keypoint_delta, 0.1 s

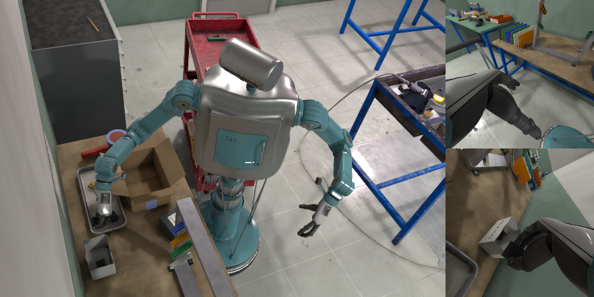R -330 1366 830, -37 92 -14, 32 -2 -95, 30, tips 15 22 124, 22 67 126, 5 67 125. L 469 1357 883, -54 81 23, 9 -21 97, 96, tips 15 12 123, 21 -106 124, 4 -106 125. Base. Camera 1526, 8 73 67, 99 -11 0

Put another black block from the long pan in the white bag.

R517510450496496507481501533t502516496i499489497m500495498 L500500500t500500500i500500500m500500500 B500500500
